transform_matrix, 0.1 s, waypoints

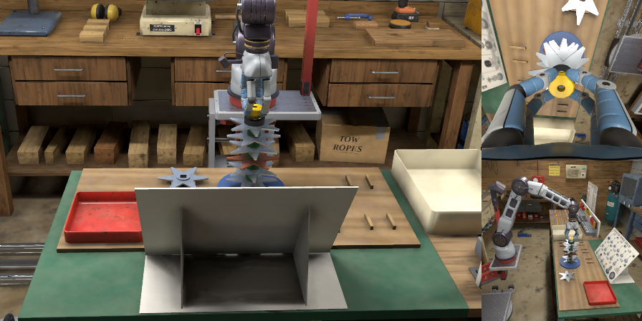R 809 -48 249, 0 0 -100, -99 -13 0, 10, tips 20 -12 144, 18 14 145, -18 17 146, -18 -19 146. Base. Camera 2215 -193 844, -88 7 -47, 6 100 3
matrix: 0.128 -0.992 0.004 0.809 -0.992 -0.128 0.005 -0.048 -0.004 -0.004 -1.000 0.249; gripper: 0.010; thumb: 0.020 -0.012 0.144; index: 0.018 0.014 0.145; middle: -0.018 0.017 0.146; ring: -0.018 -0.019 0.146
base: 0.000 0.000 0.000

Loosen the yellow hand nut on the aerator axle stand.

matrix: 0.138 -0.990 0.002 0.809 -0.990 -0.138 0.006 -0.047 -0.005 -0.003 -1.000 0.249; gripper: 0.000; thumb: 0.019 0.001 0.137; index: 0.018 -0.010 0.133; middle: -0.018 -0.010 0.133; ring: -0.018 0.010 0.132
